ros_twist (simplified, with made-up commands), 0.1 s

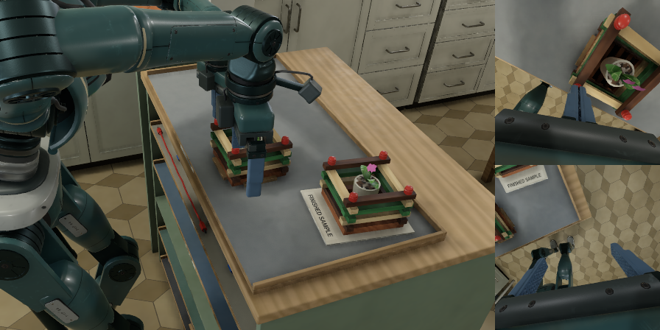R 367 -311 290, 0 0 -100, 0 -100 0, 110. L 389 88 130, 0 1 -100, 46 -89 -1, 1. Base. Camera 221 -937 781, 18 77 -61, 98 -19 5

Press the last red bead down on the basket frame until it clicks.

right_twist: {linear: {x: 0.000, y: 0.000, z: 0.000}, angular: {x: 0.00, y: 0.00, z: 0.00}}
right_gripper: {position: 0.110}
left_twist: {linear: {x: 0.000, y: 0.000, z: 0.000}, angular: {x: 0.00, y: 0.00, z: 0.00}}
left_gripper: {position: 0.025}
cmd_vel: {linear: {x: 0.000, y: 0.000}, angular: {z: 0.00}}
